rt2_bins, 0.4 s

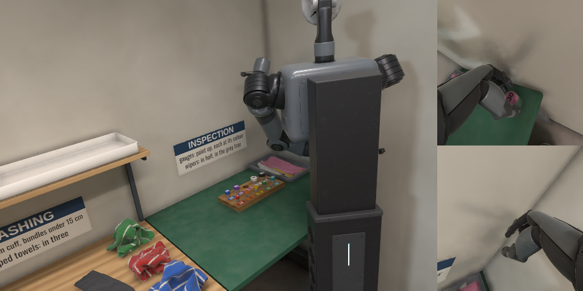R 635 154 453, 39 3 -92, 91 -19 37, 11, tips 17 27 124, 25 66 125, 6 43 74, -13 40 67. L 325 -241 46, 0 -11 -99, -100 1 0, 44, tips 17 -17 124, 26 -77 125, 6 -77 125, -13 -40 66. Base. Camera -1007 341 770, 94 4 -34, -1 -99 -13

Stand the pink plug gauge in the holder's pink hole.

0 128 128 128 128 128 128 224 128 128 128 128 128 128 128 128 128 128 128 128 128 128 124 128 128 128 138 128 128 128 128 128 128 128 128 128 128 128 128 128 128 128
